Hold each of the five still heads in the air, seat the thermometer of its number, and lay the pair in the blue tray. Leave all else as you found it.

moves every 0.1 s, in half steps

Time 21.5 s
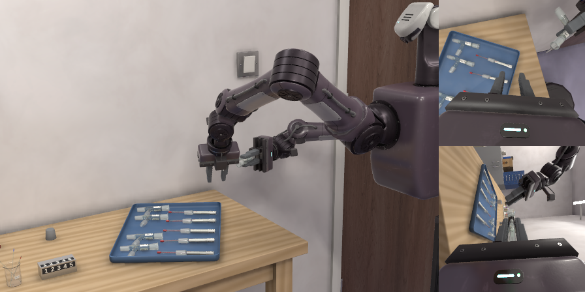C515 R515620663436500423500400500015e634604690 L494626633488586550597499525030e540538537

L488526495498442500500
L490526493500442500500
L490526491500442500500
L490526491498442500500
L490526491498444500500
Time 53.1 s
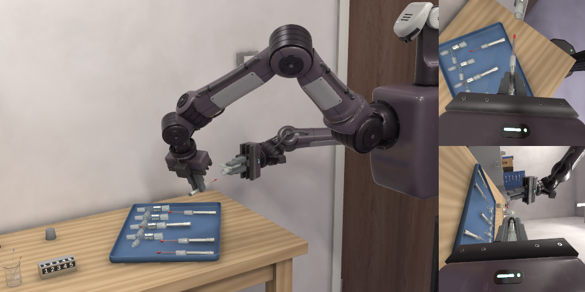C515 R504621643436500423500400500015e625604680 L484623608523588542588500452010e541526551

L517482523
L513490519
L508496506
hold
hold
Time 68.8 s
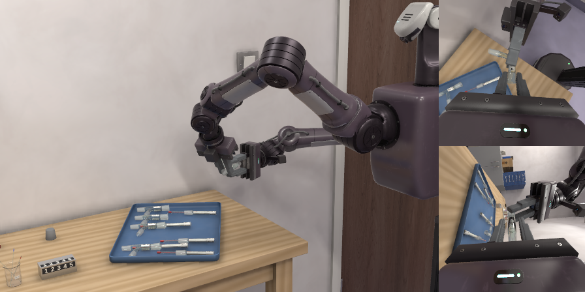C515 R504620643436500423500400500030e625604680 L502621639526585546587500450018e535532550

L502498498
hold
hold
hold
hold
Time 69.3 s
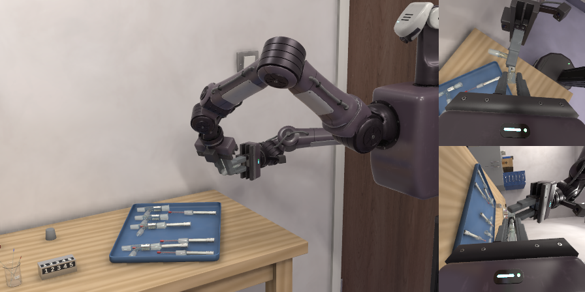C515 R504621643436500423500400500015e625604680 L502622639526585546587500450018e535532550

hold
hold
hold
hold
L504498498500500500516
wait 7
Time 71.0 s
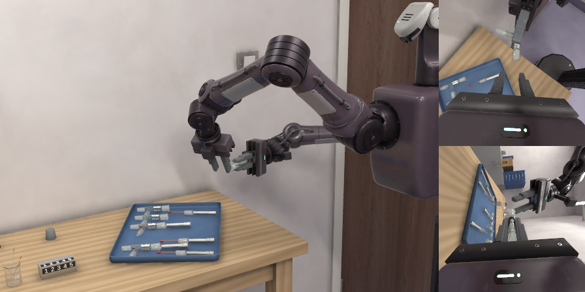C515 R509620652436500423500400500015e631605687 L499619636523585547589501454030e537532548

R546488573 L490510503498456500500
R546480571 L492512506498448500500
R544476569 L492512506500444500500
R535478554 L490516507500444500500
R526484538 L489522509500444500500
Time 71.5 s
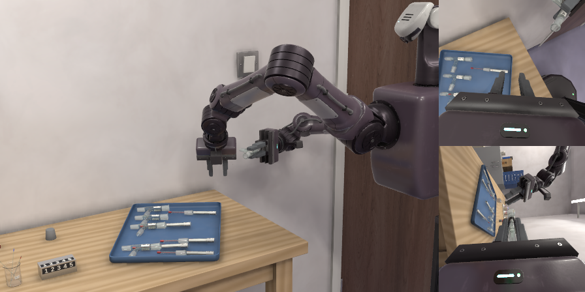C515 R520617672436500423500400500015e639602695 L496622638501585552600500498030e538536541

R513490519 L487526509500444500500
L487526509498446500500
L490526507498446500500
L490526507500444500500
L490524507500444500500
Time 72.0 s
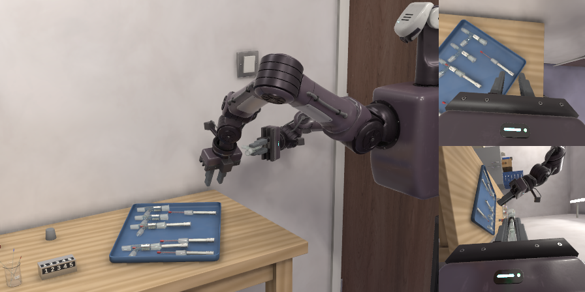C515 R522615676436500423500400500015e639601696 L491631641474586544585499553030e532541544

L492526508498444500500
L492526506498444500500
R504498498 L490526503500444500500
L490524503500444500500
L494524504498444500500
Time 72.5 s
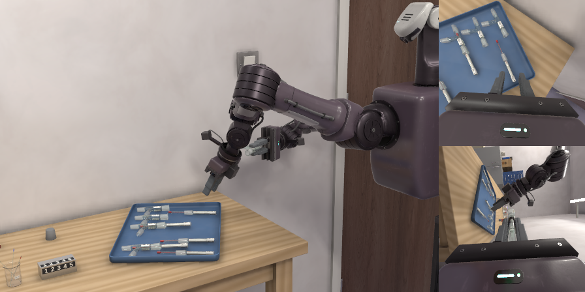C515 R522615676436500423500400500015e640601696 L488638642456586524546499589030e521546559

L496524506498446500500
L498524506500450500500
L500518504500462500500
L500512502500474500500
L500504498500486500500
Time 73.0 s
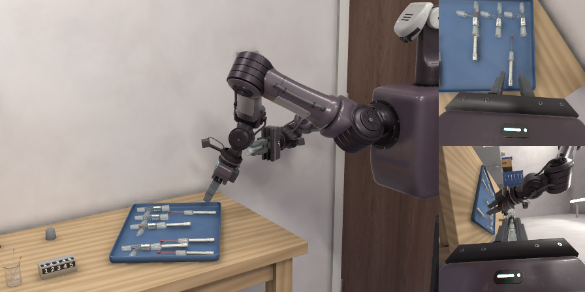C515 R522615676436500423500400500015e640601696 L486644644450587503507500600030e519542580

L502500498500494500500
hold
hold
hold
L492512498500500502488
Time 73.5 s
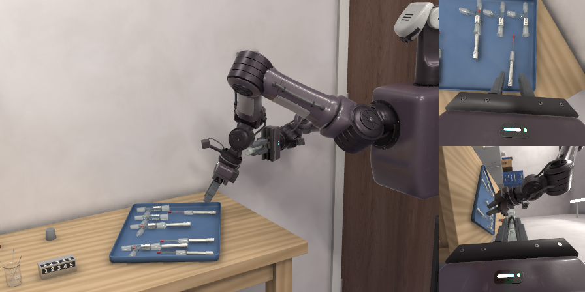C515 R522615676436500423500400500015e640601696 L486645644450587502504500600030e519542582

L484528497500498502500
L478540499
L478540499
L484532497
L492518498502500500500
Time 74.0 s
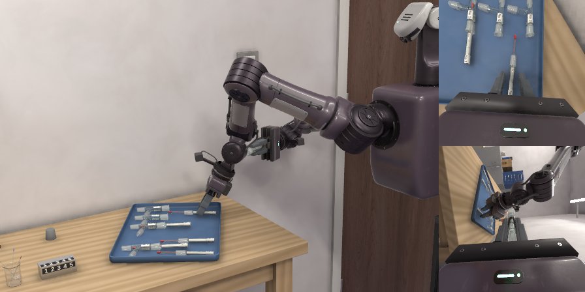C515 R522615676436500423500400500015e640601696 L480655644450586501503500600030e517546586

L498506498
hold
hold
L504498500500500500482
hold
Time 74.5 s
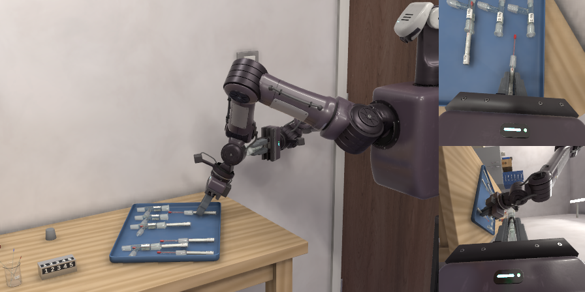C515 R522615676436500423500400500015e640601696 L480655644450586502503500600010e517547586

L502498500
hold
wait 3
L502478498
L502456494
L503446486500502500500
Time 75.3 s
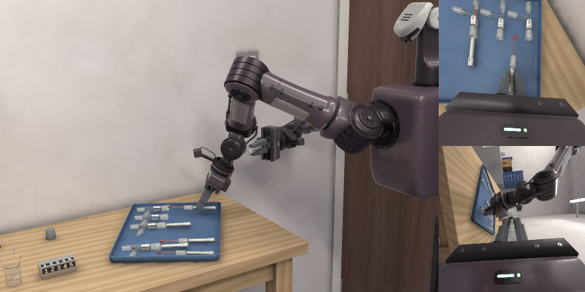C515 R522615676436500423500400500015e640601696 L480650643450586502504499600010e518545583

R504498494 L501450478498508500500
R497504482 L501466480498524500500
R486510467 L501478484500540500500
R477516451 L501482480500546500500e511518413
R472518440502502500500 L501482476500548500500e521508417
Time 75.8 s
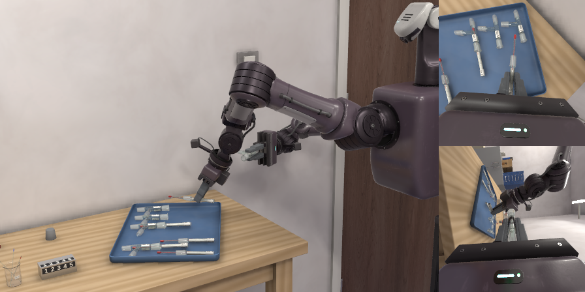C515 R518618668436500423500400500015e637603694 L480642638453587517534500594010e520546563

R470514436 L504480474500550500500e531498424
R470508434 L506476472500552500500e540486434
R466506432500500502500 L506476468498552500500e545472447
R464502428 L506476464498554500500e549464459
R468498434 L504476462500558500500
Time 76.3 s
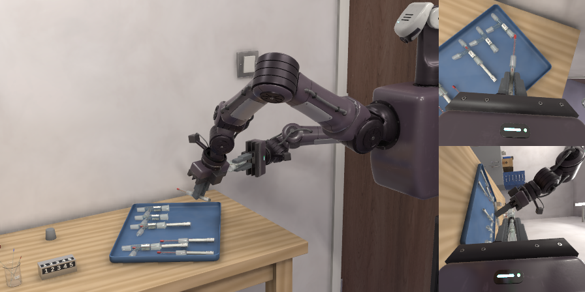C515 R507621649436500423500400500015e629605684 L481637630467587537575501566010e532540546

R477498449 L506474460500558500500
R486498467 L506474462500558500500
R495498486 L506474462500558500500
R502498496 L506476460498558500500
L508476460498558500500
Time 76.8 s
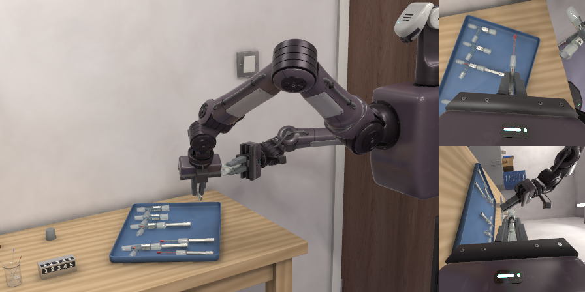C515 R504621643436500423500400500015e625605680 L481630619491587548599501516010e541533541

L508474460500558500500
L509476458500558500500
L508478460498558500500
L510482469498556498500
L511482479500550498500
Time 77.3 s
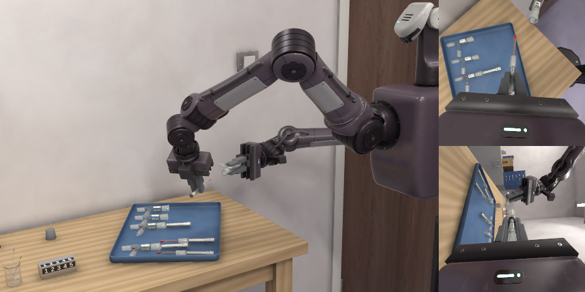C515 R504621643436500423500400500015e625605680 L483625610515588546595501468010e541528547

L511482485500536500500
L514480493500522500500
L519482509
L519488519
L511494513
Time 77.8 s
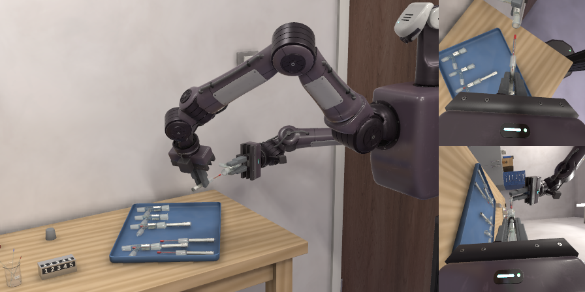C515 R504621643436500423500400500015e625605680 L486621610524588542587500450010e542525551

R502498498 L504496504
hold
hold
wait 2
L504498500
hold
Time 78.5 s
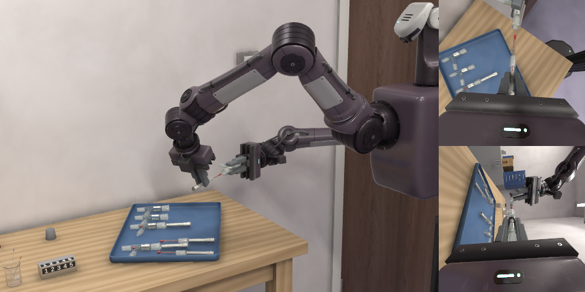C515 R504621643436500423500400500015e625605680 L486621611524587542587500451010e542525551

L504498500
L506498500
hold
hold
hold
L511498515
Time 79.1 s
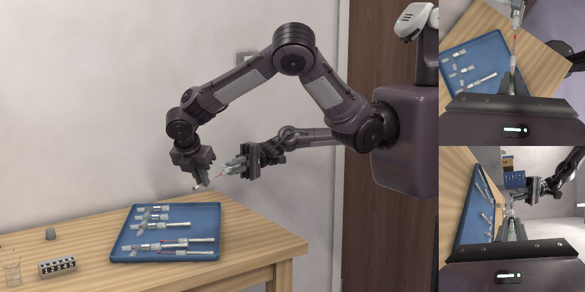C515 R504621643436500423500400500015e625605680 L487621611524587542587500451010e542525551

L520500531
L526500540
L528498542
L526496542500500502500
L522496535
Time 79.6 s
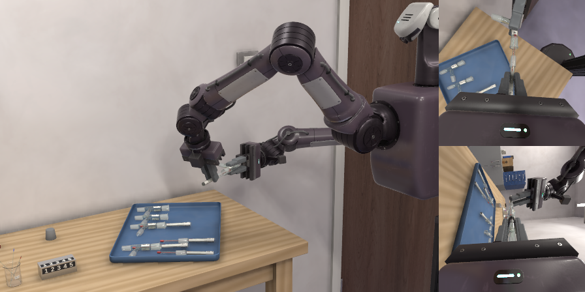C515 R504621643436500423500400500015e625605680 L493621622523588542587500451010e541525552

L513496519
L508498506
L504498500
hold
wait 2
L504498500
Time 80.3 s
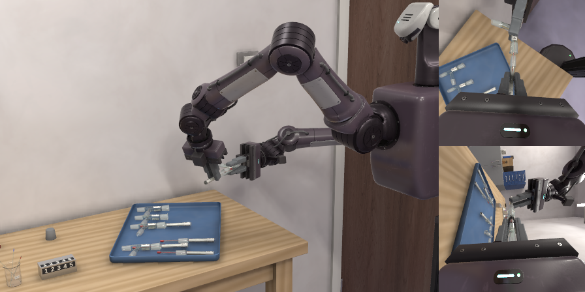C515 R504621643436500423500400500015e625605680 L494621624523588542587501451010e541525552

L504498502
L506498504
L508498506
L510498509
L508498508
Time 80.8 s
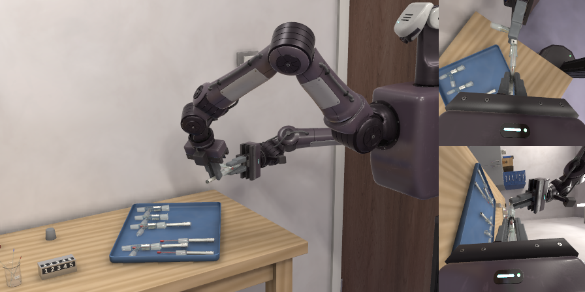C515 R504621643436500423500400500015e625605680 L495621626523588542587501451010e541525552

L508498508e488510499
L510498509e486514495
L509498511e488512497
L510498509
L510498509
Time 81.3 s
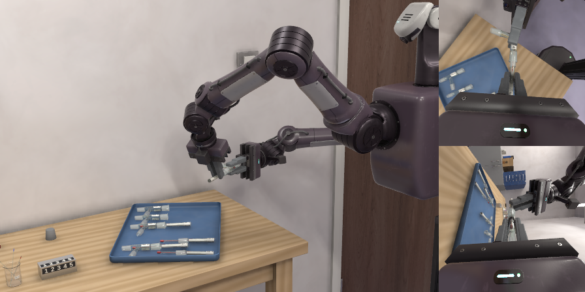C515 R504621643436500423500400499015e625605680 L497621628523588542587501451010e540527551

L510498509
L508498508
L508498508
L510498509500502500500
L510498509
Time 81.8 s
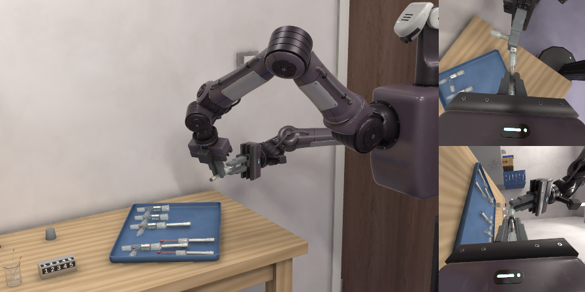C515 R504621644436500423500400500015e625605680 L497621630523588542587500451010e539527551

L510498509
hold
L506498500
L504498496
L504498496
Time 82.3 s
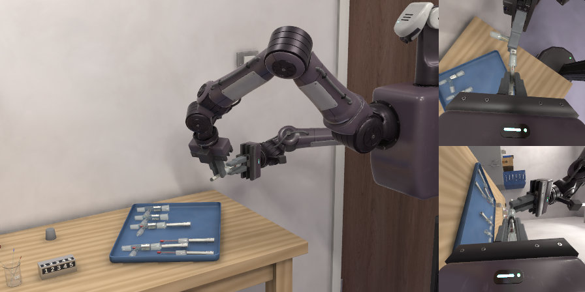C515 R504621644436500423500400500015e625605680 L498621631523588542587500451010e539527551

hold
hold
R504496496500500500515 L504498500
hold
hold
hold
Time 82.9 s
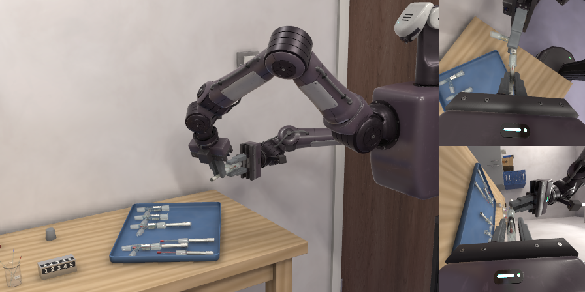C515 R504620643436500423500400500030e625605680 L498621631523588542587500451010e539527552

hold
hold
R517498519 L493496482
R528498542 L482498461
R540498565 L473502448
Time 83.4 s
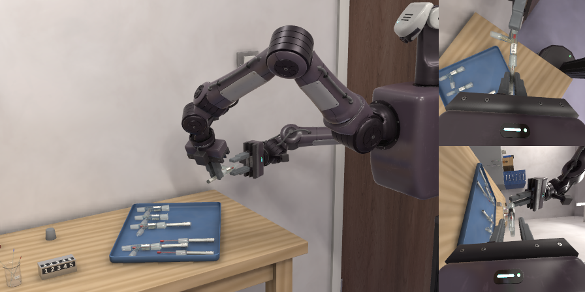C515 R507621649436500423500400499030e628605683 L495621625523588542587501450010e540527551

R546496575 L465508446500498500500
R542498567 L472510460500488500500
R533498548e518490527 L481508477500474500500
R519498523 L485508487498460500500
R510498507 L485510487498450500500
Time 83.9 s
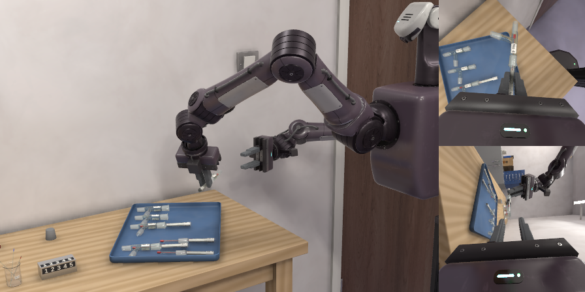C515 R515620663436500423500400499030e635605691 L487624617514588546596500472010e541529546

L479514487500446500500
L477516487500444500500
L477518487498444500500
L477518487498444500500
L477520485500444500500
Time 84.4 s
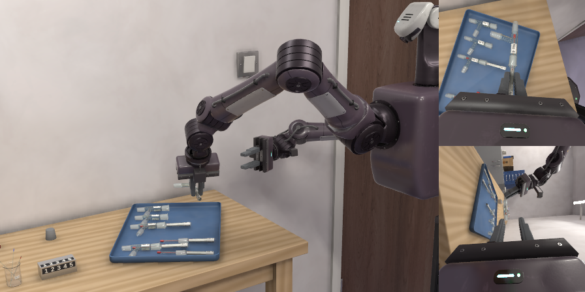C515 R515621663436500423500400500030e635605691 L480630614489588546597499525010e543533539

L475520482500444502500
L475518482500444502500
L477520481498444500500
L477520481498444500500
L477518481498444500500
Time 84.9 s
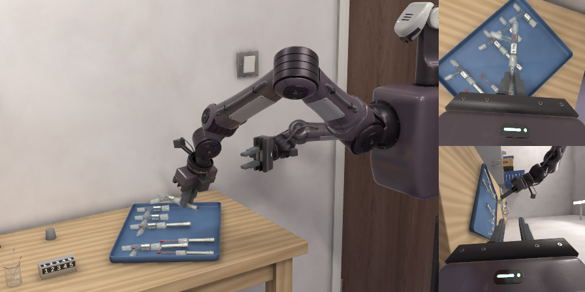C515 R515621663436500423500400499030e635605691 L473636609467589533570499571010e541536537

L477518481500444500500
L479518481500444500500
L481518481500444500500
L483516481498444500500
L487514485498446500500
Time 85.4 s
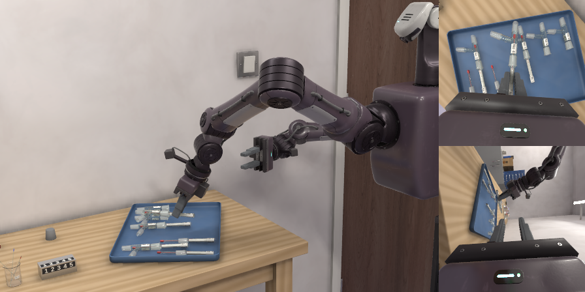C515 R515621663436500423500400499030e635605691 L466641604456589511524500597010e534542540

L491514487498450502500
L493518488500464502500
L493524488500478500500
L493536490500490500500
L494546494
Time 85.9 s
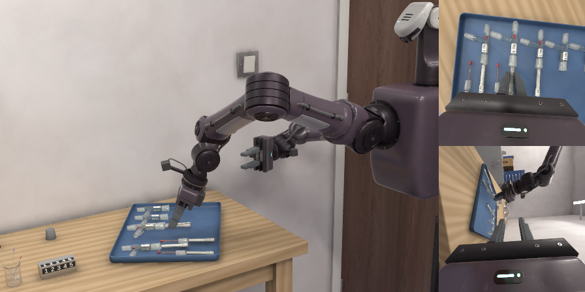C515 R515621663436500423500400499030e635605691 L464648602455589500500500600010e527550544

L498540496
L502524498
L504508500
L504500500500500500514
hold
hold
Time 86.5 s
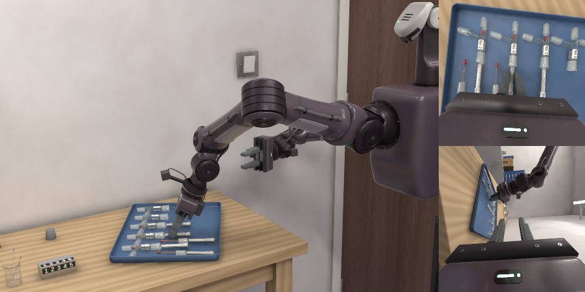C515 R515621663436500423500400500030e635605691 L463655601455589500500500600010e525553545

hold
hold
hold
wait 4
L502496498
hold
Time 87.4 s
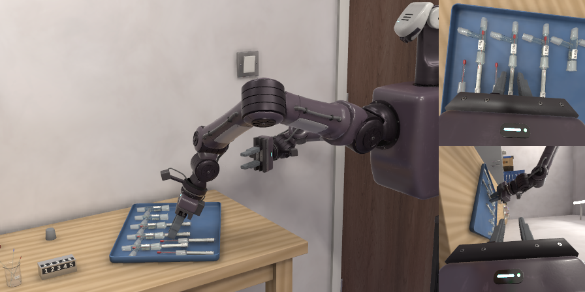C515 R515621663436500423500400500030e635605691 L463654601455589500500500600024e525553545

hold
L502498498
hold
L502494498
L502478500
L502462508500500500506
L500456528500500502500
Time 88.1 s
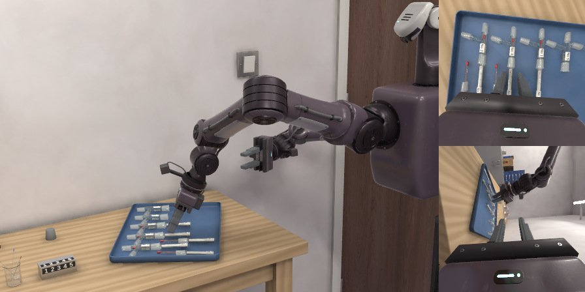C515 R515620663436500423500400499030e635605691 L463649603455589500500500600024e526551545

L497462546
L497478548500500502500
R502498498 L497492542500502502500
L498496538e475556517
L498496534500500502500e477550521
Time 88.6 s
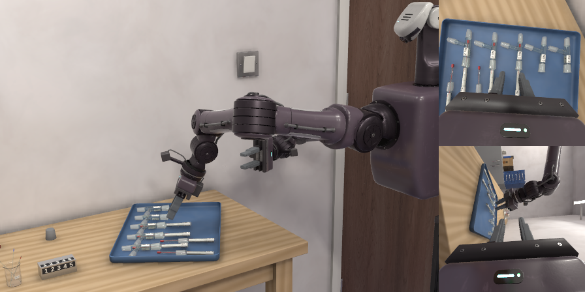C515 R515620663436500423500400499030e635605691 L461645615453588500501500600030e520562548

L500496534500500504500e480526527
L498494538e483480545
L497494552500502504500e486440569
L498494564e489432583
L500498560502504502500
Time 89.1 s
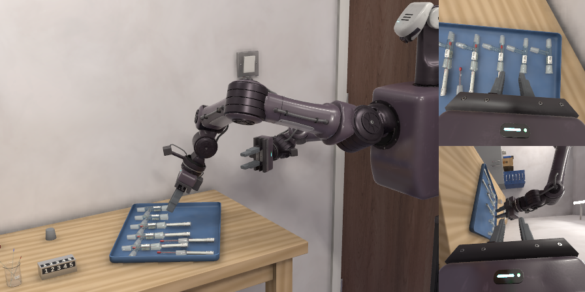C515 R515621663436500423500400500030e635605691 L460645629451587500501501600030e516555562

L499498550
L498496534e493494542
L501496516500500502500e495502524
L504498504
hold
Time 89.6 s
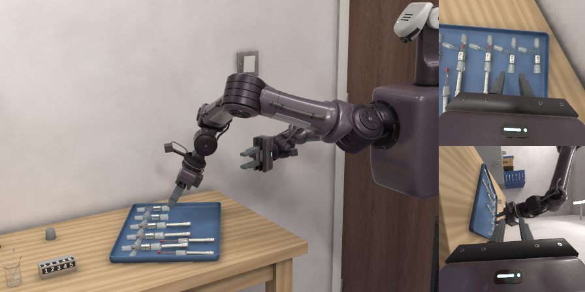C515 R515620663436500423500400499030e635605691 L460645636450586501502500600030e515553571

hold
hold
L492512498500502500496
L482528499
L478538499500502500500
L478538499
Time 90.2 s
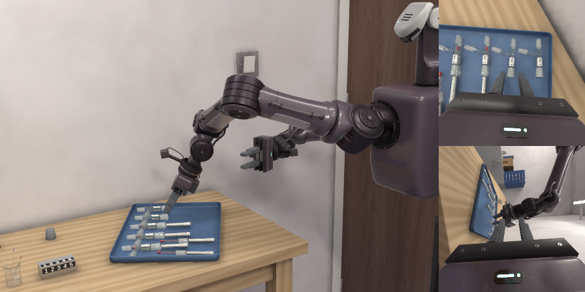C515 R515620663436500423500400499030e635605691 L456650636450587501503501600026e514554573

L484530497
L494518500
L500506500
hold
L502498498
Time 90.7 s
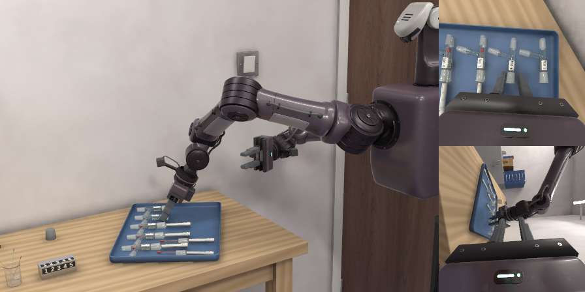C515 R515620663436500423500400499030e635605691 L453655636450587501504500600026e514556576

L502498498500502500474
hold
hold
hold
hold
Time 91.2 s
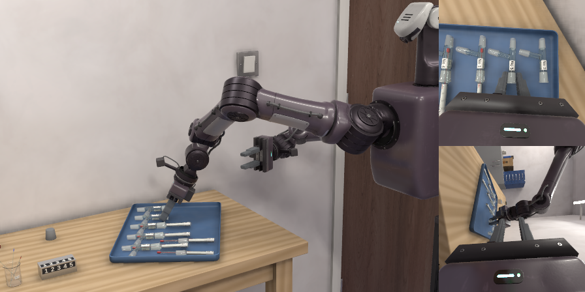C515 R515620663436500423500400500030e635605691 L453655636450587502504500600019e514556576

hold
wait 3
Le501490520
Le504478526
L502492498e507476524
L504472498
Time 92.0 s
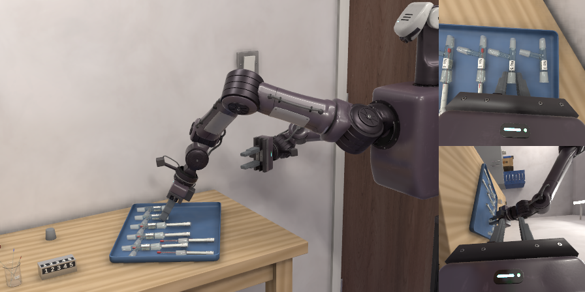C515 R515621663436500423500400500030e635605691 L453655636450587502504500600018e515552578

L508452498
L518446495500504500500
L524452495500512500500
L520466497500530500500
L520478499500544500500
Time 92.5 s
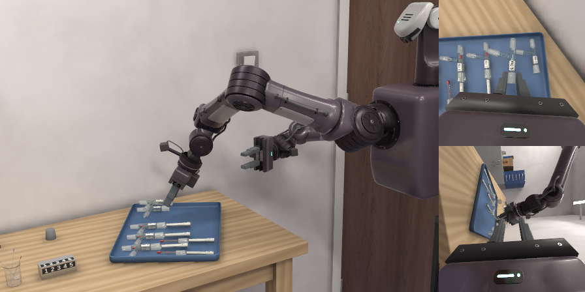C515 R515620663436500423500400500030e635605691 L458643635451587510521500598018e517548568

L528480500502554500500
L538476500502558500500e521514425
L544474499502560502500e528496440
L544470497502560502500e531486450
L546472497500560500500e532480460
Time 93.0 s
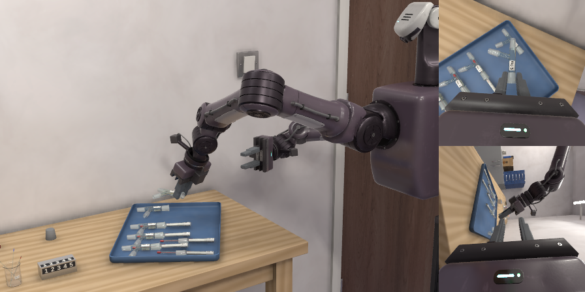C515 R515620663436500423500400500030e635605691 L468637635464586536569499572018e524549549

L548474497500560500500
L546474495500560500500
L546472495502560500500
L549472493502560500500
L549472493502560500500
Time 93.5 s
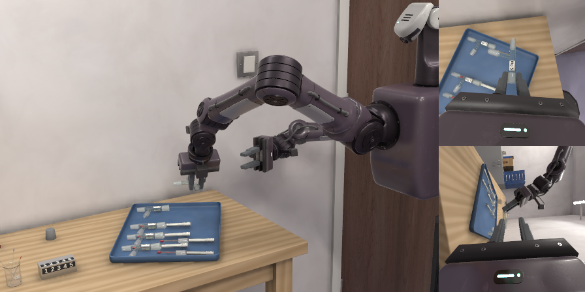C515 R515620663436500423500400500030e635605691 L480630633488586550597500523018e533541543

L549474493500560500500
L549474491500560500500
L547474491500560500500
L543476493502558500500
L534484496502554500500
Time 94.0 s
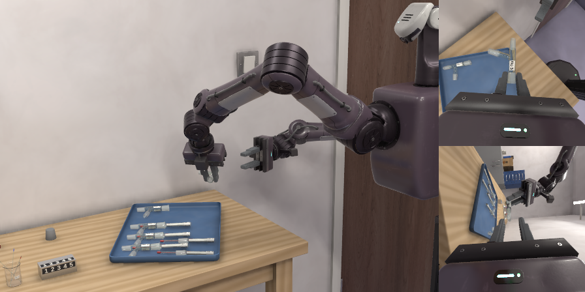C515 R515620663436500423500400500030e635605691 L492624631517585550594500467018e536535545

R500498492 L532486502500546500500
R489498475 L537486512500528500500
R479498453 L543484523500512500500
R470498430 L536488532500504500500
R465498422 L526494532
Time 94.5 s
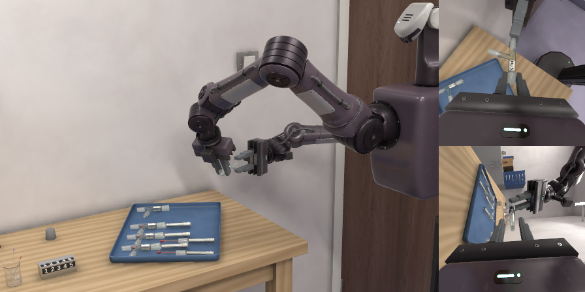C515 R509620651436500423500400500030e631605686 L501621637526585545587500450018e536532549

R466498434 L515500519
R477498455
R493498478500500500500
L504496498
hold
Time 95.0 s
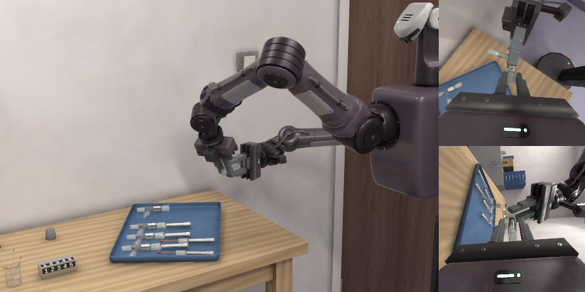C515 R504621643436500423500400500030e625605680 L502621639526585545587500450018e535532550

R504496500
hold
hold
R504498498500500500470
hold
hold
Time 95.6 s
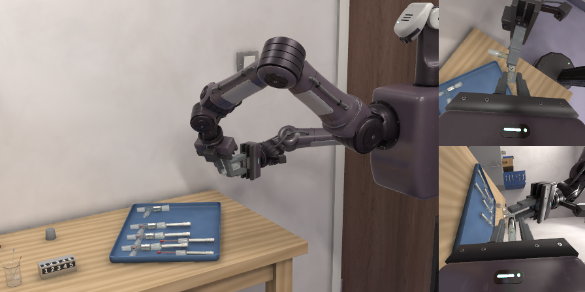C515 R504620643436500423500400500030e625605680 L502621639526585545587500450018e535532550

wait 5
L504498500500500500516
hold
hold
hold
hold
